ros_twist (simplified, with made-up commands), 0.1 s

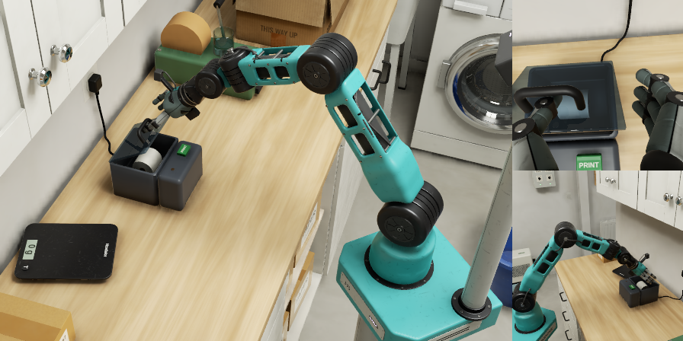R 417 -529 180, 49 -49 -72, -71 -70 0, 75, tips 0 -46 122, 19 45 123, 0 45 123, -19 45 123. Camera 914 961 1482, -34 -64 -69, -90 44 3

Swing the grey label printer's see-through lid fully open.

twist: {linear: {x: -0.020, y: 0.021, z: 0.058}, angular: {x: 0.06, y: 0.07, z: 0.01}}
gripper: {position: 0.075}
thumb: {thumb_x: 0.000, thumb_y: 0.000, thumb_z: 0.000}
index: {index_x: 0.000, index_y: 0.000, index_z: 0.000}
middle: {middle_x: 0.000, middle_y: 0.000, middle_z: 0.000}
ring: {ring_x: 0.000, ring_y: 0.000, ring_z: 0.000}
